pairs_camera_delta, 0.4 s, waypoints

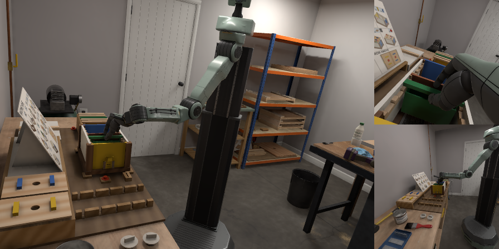R -401 49 1337, -57 75 34, -34 -59 74, 8, tips 19 37 149, 21 76 150, 8 51 88, -13 49 79. Base. Camera 679, 15 -94 -29

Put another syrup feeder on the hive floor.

position x=-3 y=-4 z=+6 rotation rx=+3.5 ry=-0.1 rz=+2.0 grip=+1 thumb thumb_x=+0 thumb_y=+0 thumb_z=+0 index index_x=+0 index_y=+0 index_z=+0 middle middle_x=+0 middle_y=+1 middle_z=+1 ring ring_x=+0 ring_y=+0 ring_z=+0 | base forward=+0 left=+0 turn_left=+0.0
